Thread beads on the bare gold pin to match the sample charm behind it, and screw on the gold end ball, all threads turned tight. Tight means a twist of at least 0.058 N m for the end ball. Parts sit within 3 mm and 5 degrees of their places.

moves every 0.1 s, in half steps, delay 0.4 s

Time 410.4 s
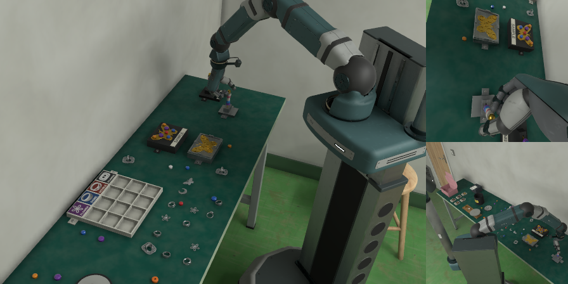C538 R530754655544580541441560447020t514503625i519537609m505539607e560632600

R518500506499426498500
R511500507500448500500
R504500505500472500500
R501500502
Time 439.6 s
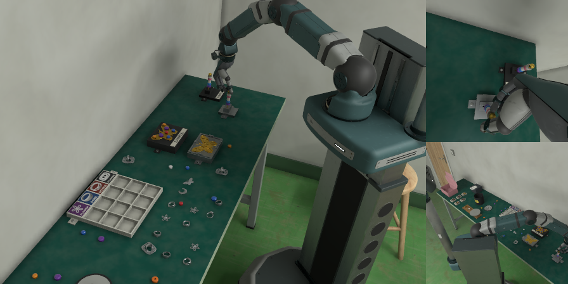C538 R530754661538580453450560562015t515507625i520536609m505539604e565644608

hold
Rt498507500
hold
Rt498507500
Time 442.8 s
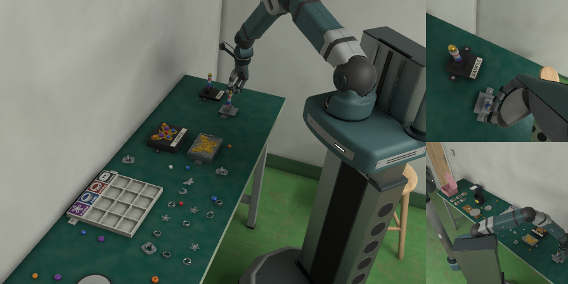C538 R535754661458580457556560557000t514522626i520536610m505539604e572633608

Rt503492500
Rt499493500
R502500499t497493499
Rt497493499
Rt498493499
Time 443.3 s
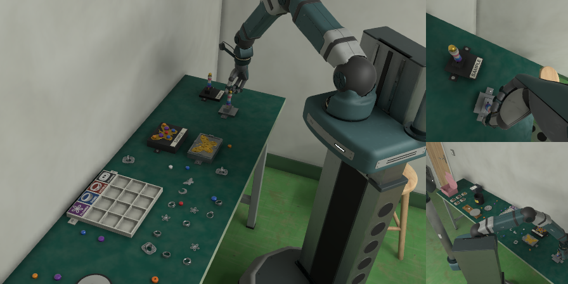C538 R535754661458580457556560557007t518515626i520536609m505539604e572633608

Rt498493499
Rt499494499
hold
Rt499497500
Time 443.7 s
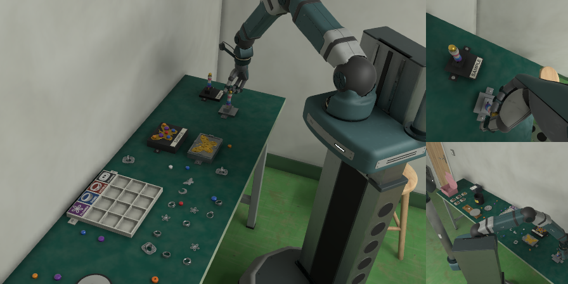C538 R535754661458580457556560557015t516507625i520536609m505539604e572633608

R502498499t500501500
R504488502
R507476505
R505464506504490502500
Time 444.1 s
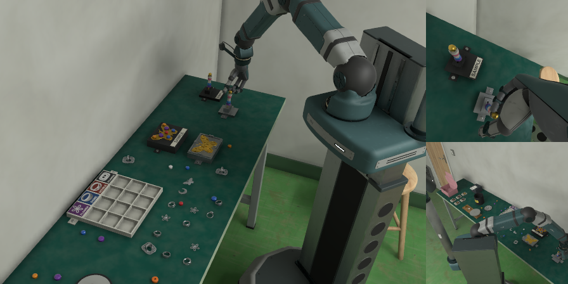C538 R535754661458580457556560557022t514500624i520536609m505539604e572633608

R499460506509478505500
R492466506518462506500t500501500
R490476503523450507500t500502500
R490482500531442506500t500503500
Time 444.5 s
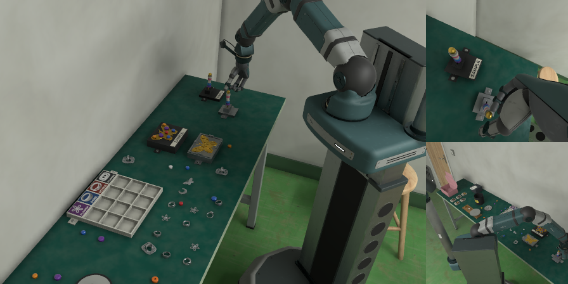C538 R536750662458580457555560558021t515502624i520536610m505539604e573630607

R487484497538436505500t500503500
R489488493544434503500
R490490488546434499500
R493492482547434495500
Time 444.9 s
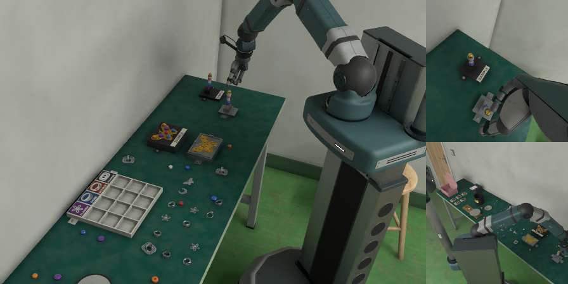C538 R535745663469585458529551581019t515504624i520536610m505539604e574623604

R492494478548438492500
R495498478544444490500
R496500480540454489500
R497500484529466492500
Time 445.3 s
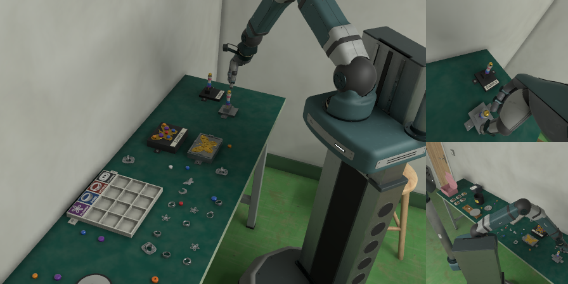C538 R534743662485596476485522596017t515505624i520536610m505539604e574616600

R496500488521478494500
R498500494510488497500
hold
hold
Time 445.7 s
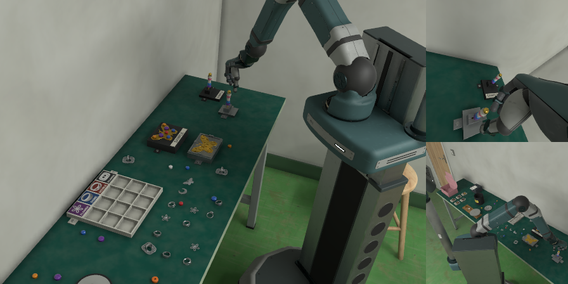C538 R533743659496600500454498589017t515506624i520536610m505539604e573614598

hold
hold
R499502498502490493500t500519500i504531516m501528521
R499502498507480487500
R497502500510476484500t500517500
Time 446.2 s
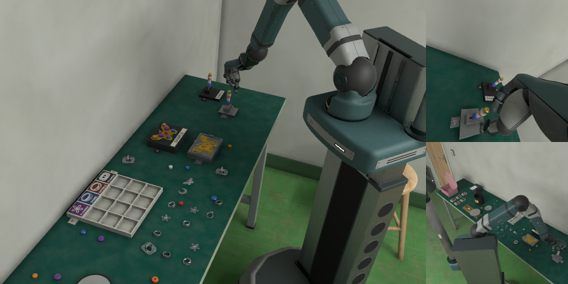C538 R533743658497600505450494586017t515506624i520536610m505539604e573614597

R497502500510476484500
R497502497509476482500
R497502497509476482500
R499500498509476482500
R499502498510476484500
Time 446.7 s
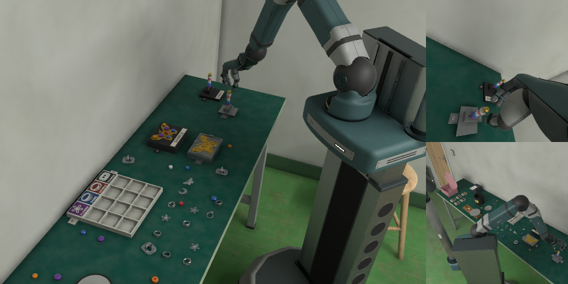C538 R533743658505599510438495579027t515524625i523566625m506566625e572614597

R499504498510478487500
R497510497510482490500
R499514498509486492500
R499516498506490495500
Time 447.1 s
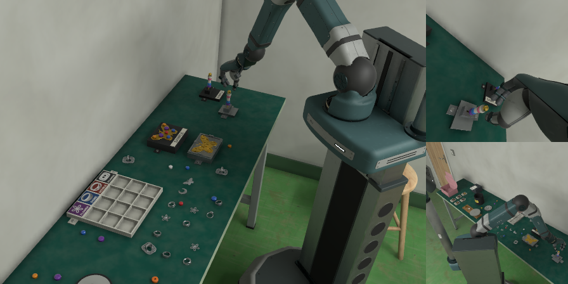C538 R533744658515597518425499566026t515526625i524567626m506567625e571614597

R500516497
R500516500502498499500
R500514500
R500512500
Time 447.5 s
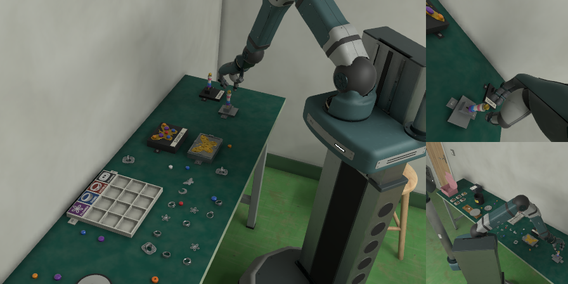C538 R533746658518595527418500557026t515526625i524567626m506567625e570616597

R500508500
R500504500
R500502500
hold
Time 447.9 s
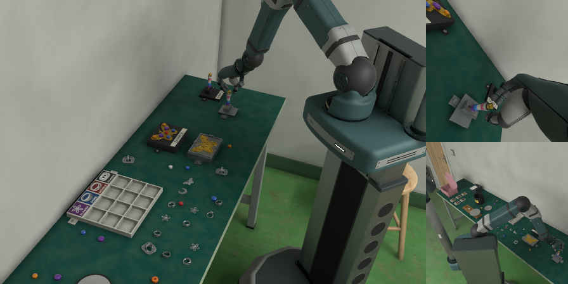C538 R533749658519594528417500555026t515526625i524567626m506567625e569618599

hold
hold
Rt500507500i500494500m500495500
hold
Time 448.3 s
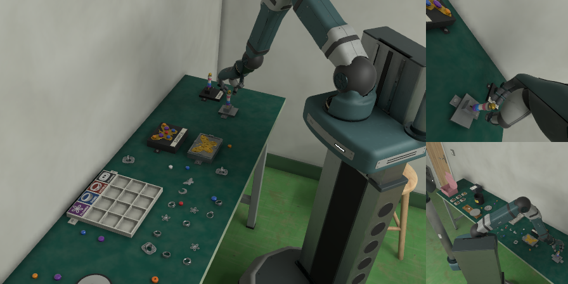C538 R533750658519594528417500555026t515526625i524567626m506567625e569619599

R500498500t500506500i500494500m500495500
Rt500505500i500494500m500495500
Rt500505500i500494500m500495500
Rt500505500i500494500m500495500
Rt500500499i500499499m500495500
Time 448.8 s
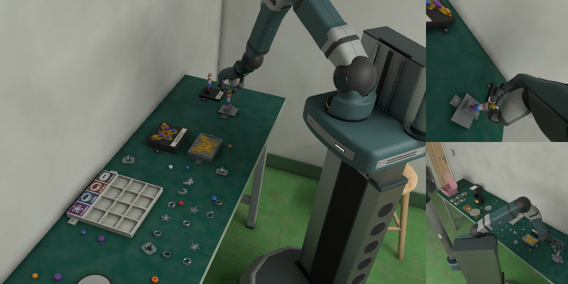C538 R533750658519594528417500555015t515532625i524561626m506562625e569619599

Rm500497500
Rt501511497i499494498m500497498
Rt502519494i498490497m499496497
Rm499495497
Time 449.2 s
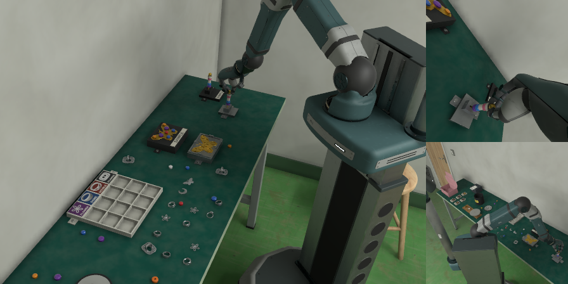C538 R533749658519594528417500555008t515534625i524557626m506557626e569619599

Rt502516495
Rt502515495i498490497m500494497
hold
hold
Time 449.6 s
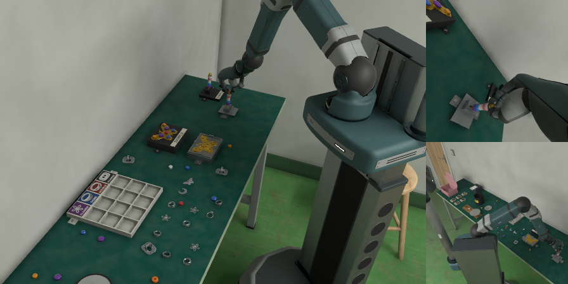C538 R533749658519594528417500555005t515537624i524557626m506557625e569619599

hold
hold
hold
hold
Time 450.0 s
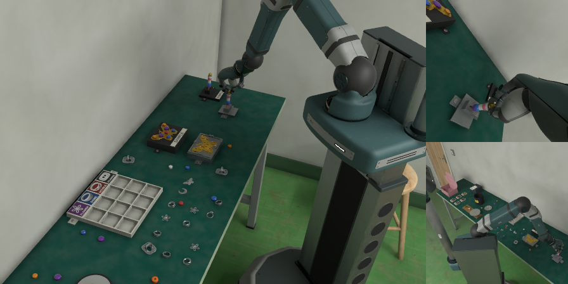C538 R533749658519594528417500555004t515537624i525557626m506556625e569619599

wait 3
R501500502497504503500
R501500502492512506500
R503500503486522511500
R504500505481530515500
R504500505479536519500
R504500505479540522500
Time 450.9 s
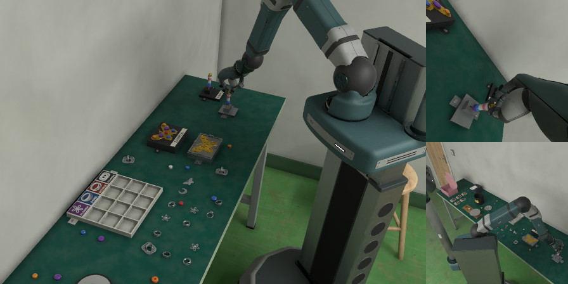C538 R533749658518595526418500557004t515537624i525557626m506556625e569619599

R503500503482540522500
R504500502483540524500
R507500505482540522500
R509500511479542519500i497490496m500496498
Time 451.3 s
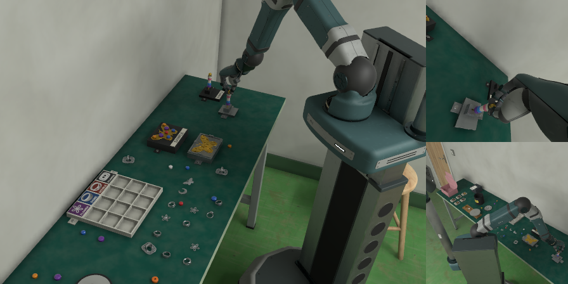C538 R533750658511599510433500574004t514537624i525556626m506556624e571619600

R508502517477542516500
R509502521472542513500
R509504524468540508500
R510506525467540504500
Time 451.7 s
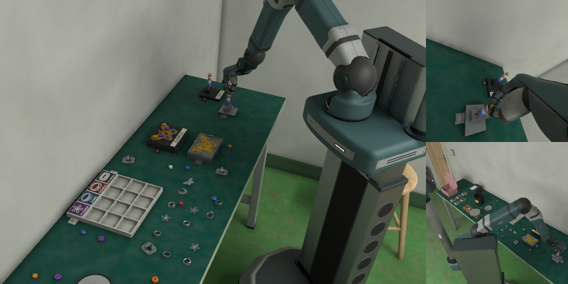C538 R534750659496600496457501590004t514537624i525556626m506556624e572619601

R509506521470536501500
R505506516477528500500t504516495i498490496
R501504504493516503500t504518494i497489496m500495499
R498500488512504508500t504516495
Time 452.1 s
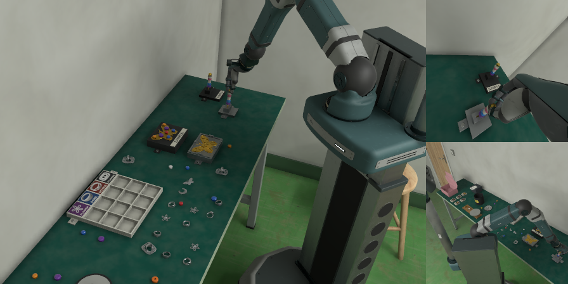C538 R535750662485597479484519597004t514537624i524556626m506556624e574621603

R496496475530494515500t504518493i497489495
R494496464542490517500t504519492i497486494m499494497
R492496465540488514500t503520492m499494498
R491498473528488509500m500494498
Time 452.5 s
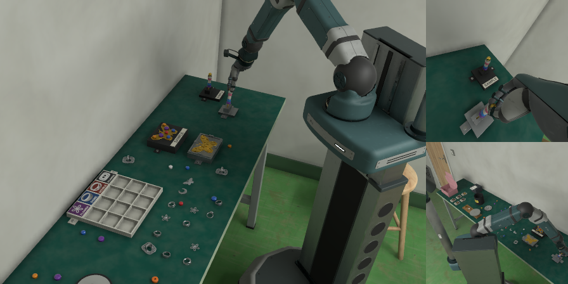C538 R535750664478593471500530595004t514537624i524556626m506556624e574623604

R493498485515492503500
R495500494507496502500t503517494i497487495m500496500
Rt502514495i497489495m500498500
hold
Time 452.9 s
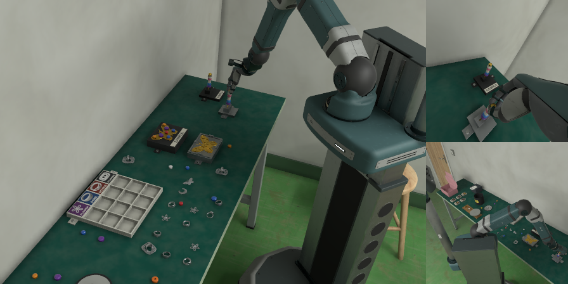C538 R535750659470595493492505600003t515537624i524556626m505555623e573619602

hold
R497498497
Rt501511496i498491497m500499500
Rt500504499i500497499
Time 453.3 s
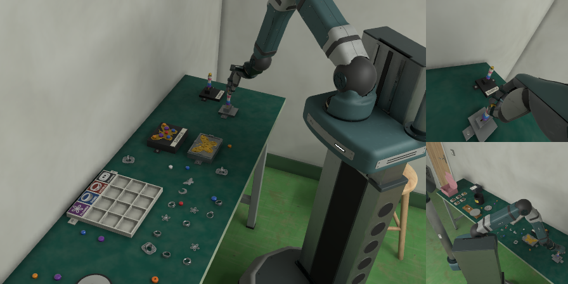C538 R534750658469595497489500599004t515537624i524557626m506555624e573620602

R497500500t500499500i500501500m500501500
Rt500497500i500503500m500503500
Rt500495500i500505500m500505500
R499500498t500491499i500510499m500511501
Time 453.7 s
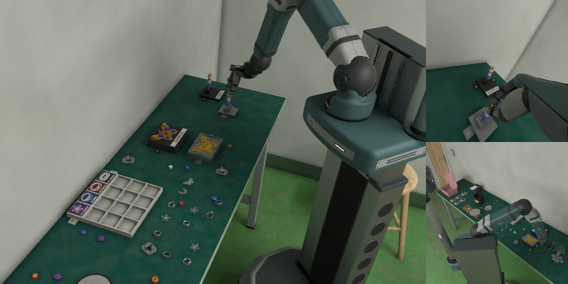C538 R534749658469595496489500599004t515537624i524557626m506555623e573619601

Rt500493500i500507500
Rt500496500i500504500m500505502
hold
hold
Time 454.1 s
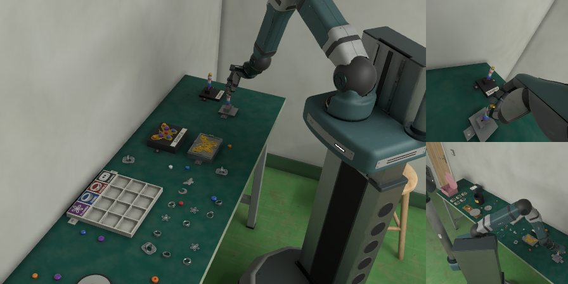C538 R534749658469595497489500599013t515532624i524561626m506559623e573619601

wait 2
R500500500500498497500i500499500m501500500
R498500501503486487500
R496500501506470475500
R492500499513446462500
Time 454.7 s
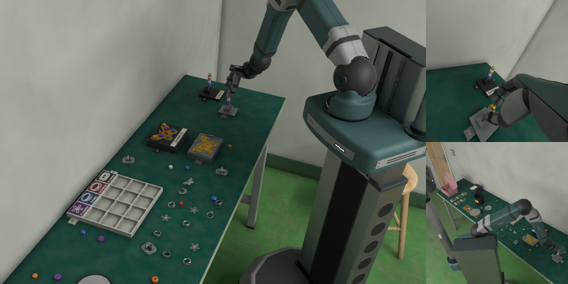C538 R534750658469595497489500599025t515527624i524567626m506566626e573620601

R489498499521426450500
R489498496530416445500
R491498495535416451500
R494500492534434462500
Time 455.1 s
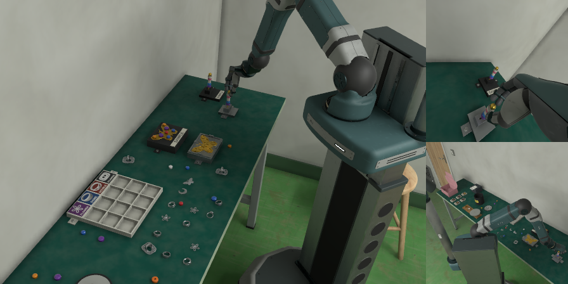C538 R534750658485599496469499595024t515527624i524566626m507566626e572619601

R497500493527454476500
R499502496516476487500
hold
R500500500
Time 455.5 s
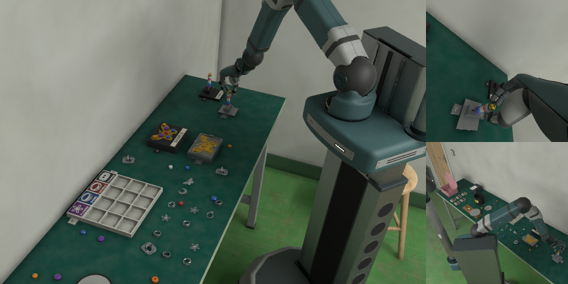C538 R533750658516597520423500564024t515527624i524566626m507566626e570619599

hold
Rt500505500i500494500m500494500
hold
R503500500t500505500i500493500m500494500
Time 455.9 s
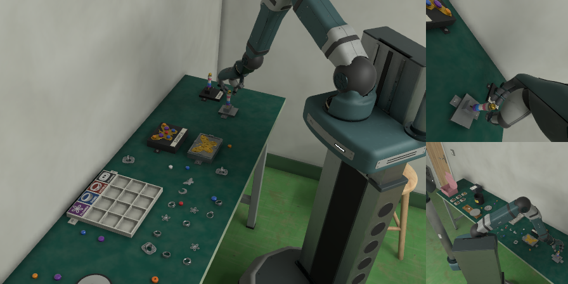C538 R533750658519594528417500555024t515527624i524566626m507566626e569619599

Rt500504500i500493499m500494499
Rt500504500i500493500m500494500
Rt500504500m500494500
Rt500499500i499500500m500497500
Rt501508498i498495498m499497498
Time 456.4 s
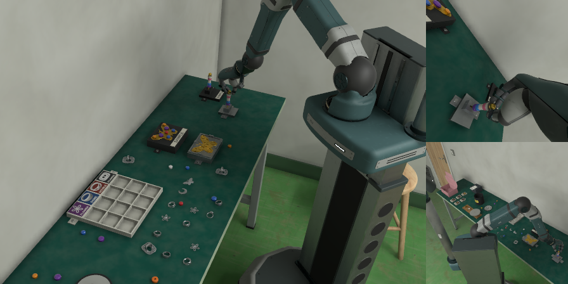C538 R533750658519594528417500556011t515532624i524558626m507559625e569619599

Rt502517494i498492496m499494496
hold
Rt501516495i498491497
Ri498490497m499494497
R500498500498502501500
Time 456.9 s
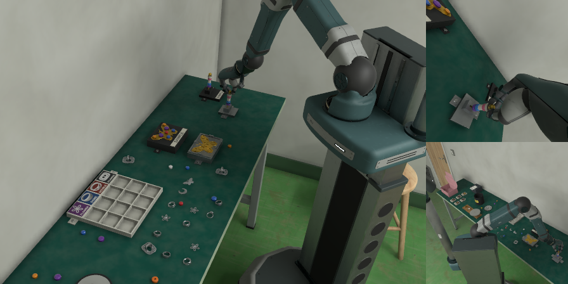C538 R533750658519594528417500556007t515533625i524556626m506555625e569619599

R501498502494508505500t501516495m500493497
R503500503489516509500
R503500503483526514500t501516494i497489495
R503500503480532516500
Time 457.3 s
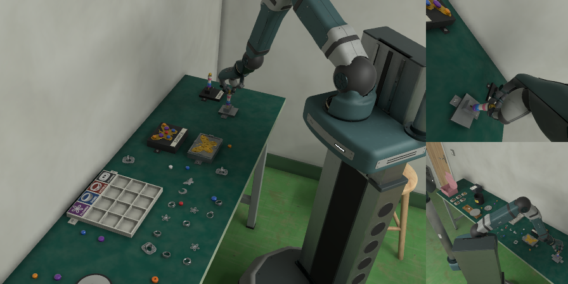C538 R533750658519594528417500556005t515535624i524556626m506555625e569619599

R503498503479538519500t501514495i497491496m499495498
R504498505481540521500
R504500505483540524500
R503500503483540524500
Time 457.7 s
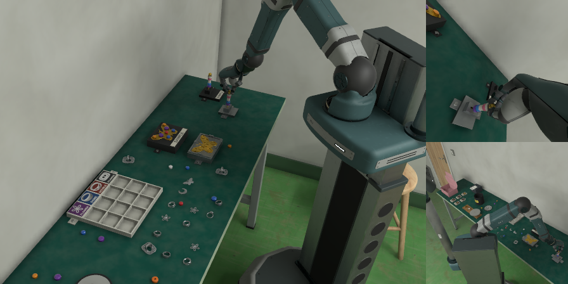C538 R533750658515597517426500567004t515535624i525555626m507554625e570619599

R505500506482542522500
R507500512478542518500
R509502518473542514500
R508504522469540509500
